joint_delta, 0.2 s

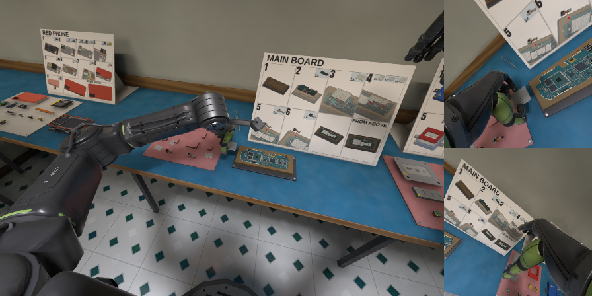R joints 113 43 -67 81 -102 101 -144, 534 -254 326, 0 0 -100, 100 0 0, 96, tips 15 -12 123, 21 106 124, 4 106 125, -13 107 122, -28 104 102. L joints 73 37 -67 111 47 -92 64, 515 121 38, 0 1 -100, -100 1 0, 19, tips 17 -23 107, 17 -69 108, 6 -44 67, -10 -41 60, -22 -41 54. Torso joints 230. Base. Head 16 44. Camera 101 22 442, 69 20 -70, 27 -96 0

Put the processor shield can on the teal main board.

R500500500501500500501500 L515423471472479477538485t500497499i501505498m500500500r500500500l500500500 B500500500
